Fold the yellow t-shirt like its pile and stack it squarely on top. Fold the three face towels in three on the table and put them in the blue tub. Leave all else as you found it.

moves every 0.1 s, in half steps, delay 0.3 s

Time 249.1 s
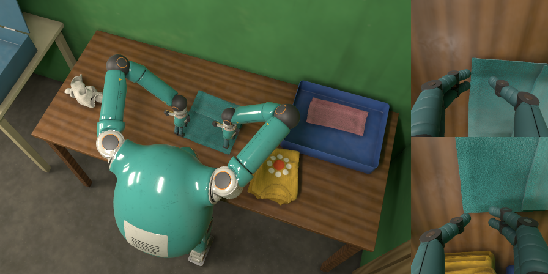C562 R514927466500600500536500593029t500476645i512523646m488523647e563820438 L458929485500600500536500593030t500524645i512477647m488477646e401826502

R493516495500502500500t500501500i500499500m500499500 L498510504500504500500t500498500i500501500m500501500
R489532491t500505499i500496499m500496499 L499522508500506500500t500494498i500504499m500503499
R490538488498502501500t500501500i500499500m500498500 L499528508500506500500t500498500i500502500m500501500
R490536488500502500500t500505499i500496499m500495499 L499526508t500501500i500501500
R492530494500502500500t500498501i500500501m500501501 L500524506502502499500t500502501i500499501m500500501
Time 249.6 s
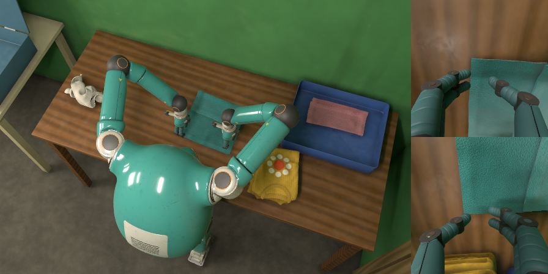C562 R513929465500600500536500593029t500477645i512523646m488523647e563821438 L458930486500600500538500592029t500523645i512478647m488477646e401827502

R497526497 L498522501i500499500
R500522500 L500518500
R500520500m500501500 L502518499
R500512500
Ri500501500
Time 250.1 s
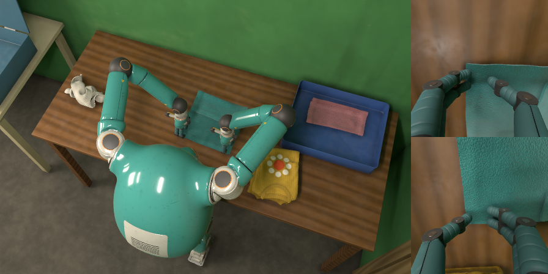C562 R511938463500600499537501593026t500478646i512521647m488521647e561828443 L458937487500600500540500592027t500522645i512479647m488478647e403832503

Rm500501500 L500508500i500499501
hold
Rt500501500 Li500498501
R501508502t500505498i500497499m500497499 L500508503t500494498i500503499m500503499
R501508504t500511496i500492498m500492498e498500504 L501508504t500488496i500507498m500508498
R501506504t500518493i500486496m500486496e494498505 L502508506500500500500t500481493i500513496m500514496
R503506503t500520491i500484494m500484494 L504506507t500480491i500516495m500516495
